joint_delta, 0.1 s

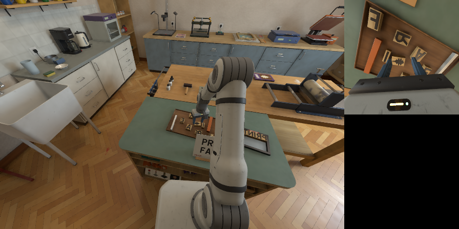R joints 1 40 105 0 34 -16, 589 -6 85, 1 0 -100, -27 96 0, 54. Torso joints 537. Base. Camera 4 154 769, 69 4 -73, 6 -100 0

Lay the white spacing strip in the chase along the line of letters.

R432506483499512669500 B500500500
